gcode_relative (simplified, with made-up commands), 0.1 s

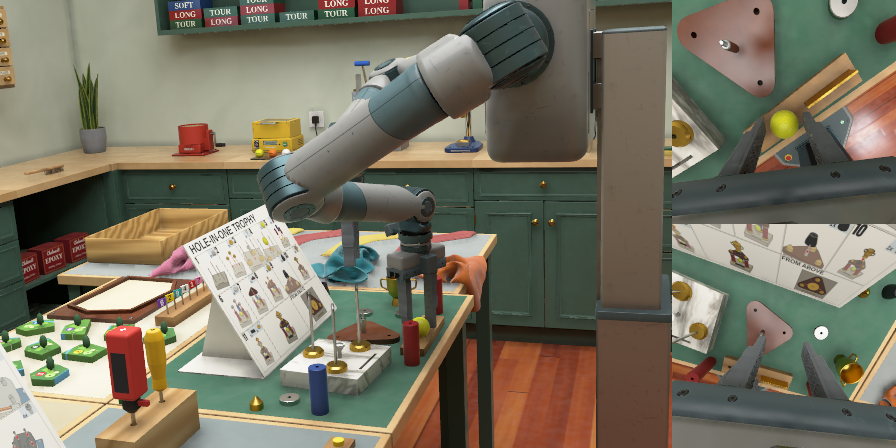R 463 -120 168, 0 0 -100, 18 -98 0, 56. L 302 -62 40, 0 0 -100, -49 -87 0, 59. Base. Camera -126 1547 642, 34 -91 -22, -94 -34 -6

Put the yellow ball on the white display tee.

T2 G91 G1 X0.5 Y0.0 Z0.4 A0.0 B0.0 C0.0 S18.7
